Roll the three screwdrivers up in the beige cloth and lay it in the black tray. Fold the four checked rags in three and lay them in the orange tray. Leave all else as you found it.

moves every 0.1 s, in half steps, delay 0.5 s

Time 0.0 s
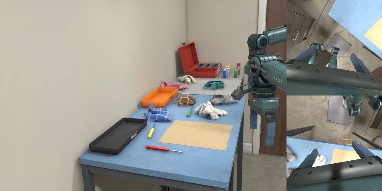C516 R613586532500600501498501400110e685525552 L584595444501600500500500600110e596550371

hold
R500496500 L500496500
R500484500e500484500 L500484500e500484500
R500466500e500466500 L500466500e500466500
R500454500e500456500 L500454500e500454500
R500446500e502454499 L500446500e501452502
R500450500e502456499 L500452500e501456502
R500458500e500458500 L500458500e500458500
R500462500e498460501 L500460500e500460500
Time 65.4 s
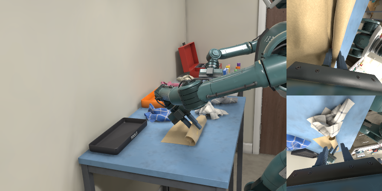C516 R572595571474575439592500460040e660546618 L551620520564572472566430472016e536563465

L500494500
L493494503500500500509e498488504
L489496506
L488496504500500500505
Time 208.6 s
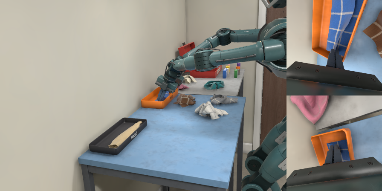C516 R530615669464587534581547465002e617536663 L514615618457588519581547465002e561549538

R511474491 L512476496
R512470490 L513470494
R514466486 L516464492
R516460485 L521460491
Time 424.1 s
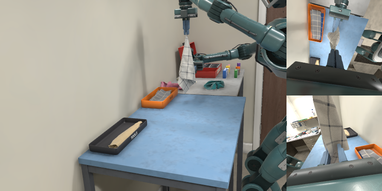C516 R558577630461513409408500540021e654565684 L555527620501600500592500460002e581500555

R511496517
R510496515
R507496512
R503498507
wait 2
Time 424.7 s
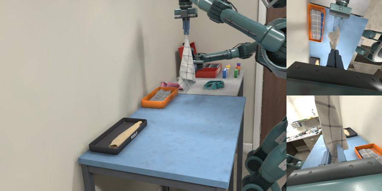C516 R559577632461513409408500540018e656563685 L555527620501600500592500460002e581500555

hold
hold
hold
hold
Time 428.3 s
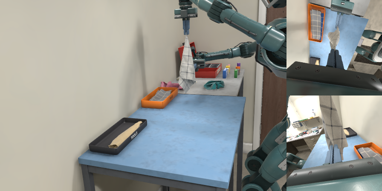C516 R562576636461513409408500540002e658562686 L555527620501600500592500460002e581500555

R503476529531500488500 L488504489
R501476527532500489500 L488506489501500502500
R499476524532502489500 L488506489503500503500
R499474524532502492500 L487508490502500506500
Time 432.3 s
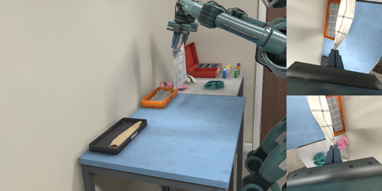C516 R555542661473596511412471538002e638511677 L537543611473596511588529462002e566503532

R459504516507498518500 L453500512508500516500
R455504518507498518500 L450498515508500516500
R454502519507500518500 L450498515507500518500
R453504518508500516500 L451498516507500518500
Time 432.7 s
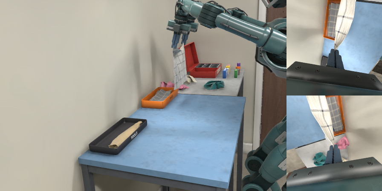C516 R555542661473596512412470538002e638511677 L536542611473595512588530462002e566503532

R453506518506500513500 L453502518507500515500
R454510519504500512500 L454506519507500512500e502504519
R452514521504500512500 L454510522506500511500e505508522
R454514519504500512500e480506488 L454510522504500512500
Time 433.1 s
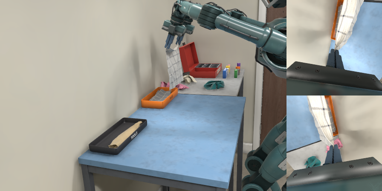C516 R546542664461591516417458536002e637512677 L527542614462591517583542464002e565504532

R455516518506500511500 L455514518503500510500
R460514517506500511500 L459512516504500512500
R466512515504500512500 L466512515506500511500
R473508511503500510500 L473508511505500509500
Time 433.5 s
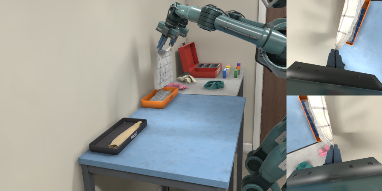C516 R536544668453586520421449534002e633514675 L516543618453586521579552466002e566506535

R487504506502500506500 L487504506502500506500
hold
R500498500
hold
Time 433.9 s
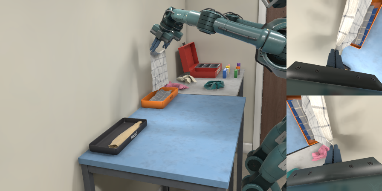C516 R527547672447581523425442532002e629516672 L507546622446581523574559468002e566510540

hold
hold
hold
hold
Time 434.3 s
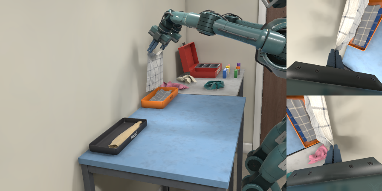C516 R524548673444579524427439531002e628518672 L505547623444579525572561469002e566511541

hold
hold
hold
hold
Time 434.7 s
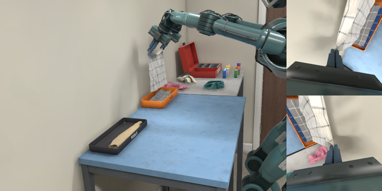C516 R524548673444579524427439531002e628518672 L505547623444579525572561469002e566511541

hold
hold
hold
hold
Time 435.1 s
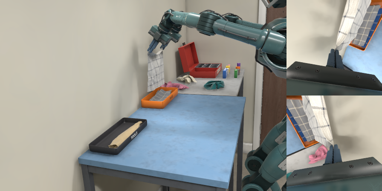C516 R524548673444579524427439531002e628518672 L505547623444579525572561469002e566511541

hold
hold
hold
hold
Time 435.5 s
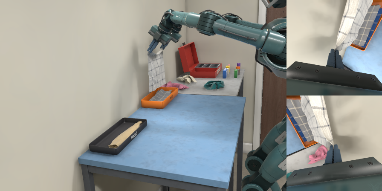C516 R524548673444579524427439531002e628518672 L505547623444579525572561469002e566511541

hold
hold
hold
hold
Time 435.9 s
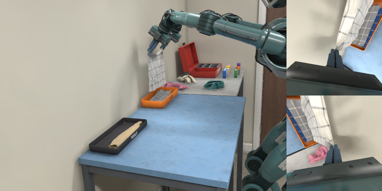C516 R524548673444579524427439531002e628518672 L505547623444579525572561469002e566511541

hold
hold
hold
hold
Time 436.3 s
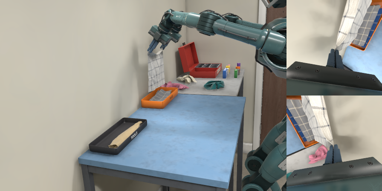C516 R524548673444579524427439531002e628518672 L505547623444579525572561469002e566511541

hold
R491506505501500502500 L494508502
R480512511 L490516503501498502500
R472516513501500502500 L487524503
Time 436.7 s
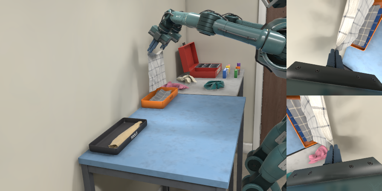C516 R524548673444579524427439531002e628518672 L505547623444579525572561469002e566511541

R472516513 L485524504500500503500
R474516513503500503500 L487524503
R478516510501500504500 L490524503500500503500
R485518507 L494522502501500502500
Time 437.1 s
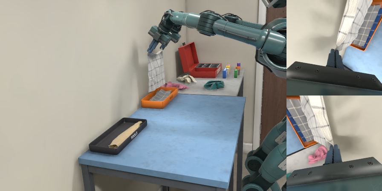C516 R523548674443579524428438531002e628518671 L504548623444579525573561469002e566512541

R490516503 L497520503
R495514504 L497518500501500502500
R498514501 L500518500
R502512499 L502514499
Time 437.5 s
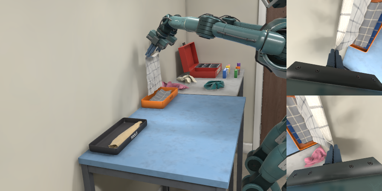C516 R517552677443578525428437531002e623520668 L501553624443578524572562469002e565515543

R506510498 L504510499
R512506496 L512508496
R516506495 L516506492
R516502492 L516502492
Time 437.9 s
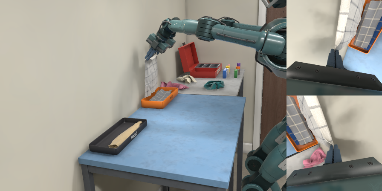C516 R515555678442578525429437531002e622522667 L501557624442577525571563470002e565517543

R518502493 L515502493
R515500493 L513500494
R516502495 L513500494e500488490
R516500492 L515500493
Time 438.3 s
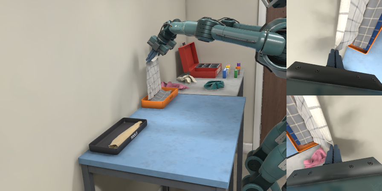C516 R517557677442577525429437531002e623523668 L502559624442577525571563470002e564518541

R516500495 L515500493
R516502495 L513504494
R515506493 L513504494
R518506493 L516506495499500498500
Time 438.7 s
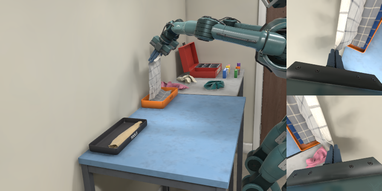C516 R520558676442577525429437531002e626523672 L506560622442577525571563470002e563517538

R518508493500500497500 L518508493
R518510493 L515510493
R515510493 L512510493
R512508493 L512510496
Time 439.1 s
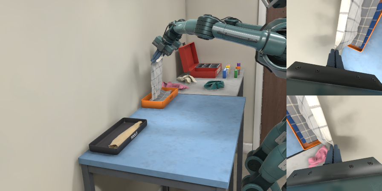C516 R524558674442577525429437531002e629523674 L509560621442578525571563470002e562515535

R509508495 L509506498499500498500
L503504497
R500502500499500498500
L500500500
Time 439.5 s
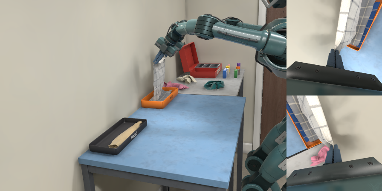C516 R528560673443578525428438531002e631523676 L512562619443578525572563469002e562514533

hold
hold
hold
hold
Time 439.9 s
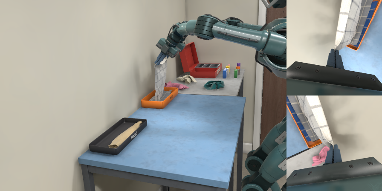C516 R529561672443578525428438531002e633523677 L513563619443579524572562469002e561514532

hold
hold
hold
R495492504 L493490503
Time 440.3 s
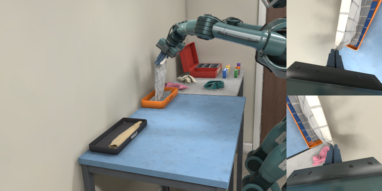C516 R529561672444579525428438531002e633523677 L513563619443579524572562469002e561514532

R489484506 L485480507
R485480507 L479476509
R482482507 L476480509
R478484508501500502500 L473486511
R476490509 L472492513
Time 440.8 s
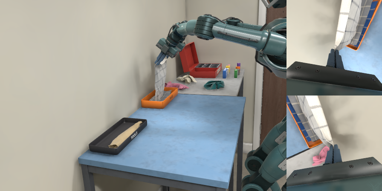C516 R529561672444579525428438531002e633523677 L513563619443579524572562469002e561514532

R473494511500500503500 L470498514501500502500
R469496515 L469500512
R469496512501500502500 L470498511
R472496510 L475498510501500502500
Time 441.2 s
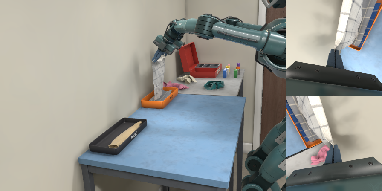C516 R526558673444579524428439531002e630522675 L509559620443579524572562469002e562514535

R482498507501500502500 L485502507
R491502505 L493504503501500502500
R496504501 L497510503
R497504500 L498518501
